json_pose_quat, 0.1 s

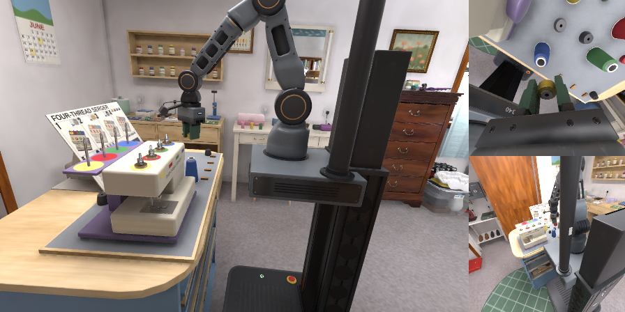R 405 -48 198, 1 -1 -100, 80 -61 1, 29. Base. Camera 179 744 406, 8 -94 -33, -99 -10 5
{"arm": {"position": [0.405, -0.048, 0.198], "rotation": [0.005, 0.896, 0.444, 0.001], "gripper": 0.029}, "base": [0.000, 0.000, 0.000]}

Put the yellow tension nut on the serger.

{"arm": {"position": [0.409, -0.003, 0.229], "rotation": [0.002, 0.877, 0.480, -0.002], "gripper": 0.016}}
